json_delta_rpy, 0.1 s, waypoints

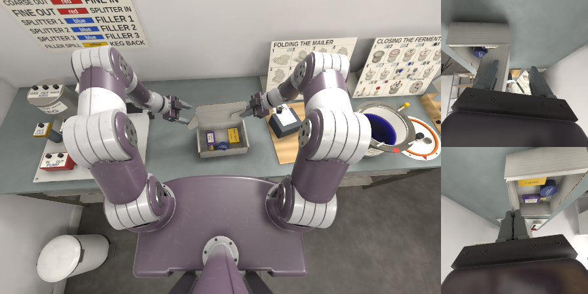R 483 -103 157, 8 65 -76, -98 -8 -16, 7. L 477 145 159, 19 -61 -77, 98 6 19, 64. Base. Head 0 66. Camera 2 1 871, 40 0 -91, 0 -100 0

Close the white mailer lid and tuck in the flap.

{"right": {"position": {"x": 1.9, "y": -0.2, "z": -0.2}, "rotation": {"roll": -0.8, "pitch": -0.2, "yaw": -1.5}, "grip": 0.00}, "left": {"position": {"x": -7.1, "y": -23.1, "z": -3.1}, "rotation": {"roll": -1.2, "pitch": 0.2, "yaw": -0.3}, "grip": 0.64}, "base": {"forward": 1.0, "left": -0.4, "turn_left": 0.0}, "head": {"pan": -0.2, "tilt": 0.0}}
